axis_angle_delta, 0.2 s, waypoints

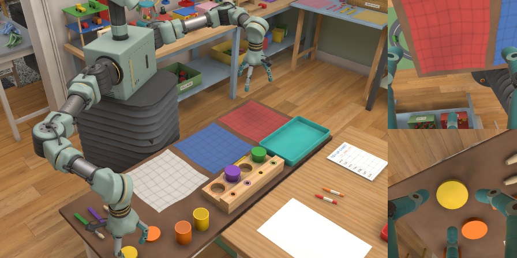R 390 -649 57, 0 0 -100, -24 97 0, 73, tips 0 -45 146, 39 23 147, -38 22 146. L 517 231 204, 0 0 -100, 0 -100 0, 142, tips 0 82 147, 71 -41 147, -71 -41 147. Base. Camera 869 -1228 1009, -32 74 -59, 92 39 -1

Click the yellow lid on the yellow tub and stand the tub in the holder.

right position: 0.0 0.0 -1.6; rotation: -0.07 -0.99 -0.08 0.1; gripper: 7.4; thumb: 0.0 0.0 0.0; index: 0.0 0.0 0.0; middle: 0.0 0.0 0.0
left position: 0.0 0.0 0.0; rotation: 0.94 0.35 -0.01 0.1
base: 0.0 0.0 0.0
